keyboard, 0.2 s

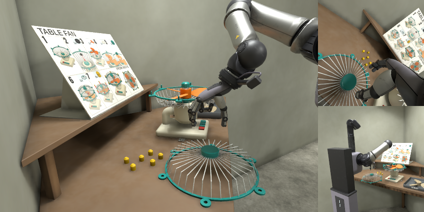R 128 198 515, 1 100 0, -97 1 26, 66, tips 12 0 104, 20 79 105, 5 78 105, -8 33 56. Base. Camera 1096, -1 27 96, 100 4 0

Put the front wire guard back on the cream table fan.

> d1 f22 s6 q1
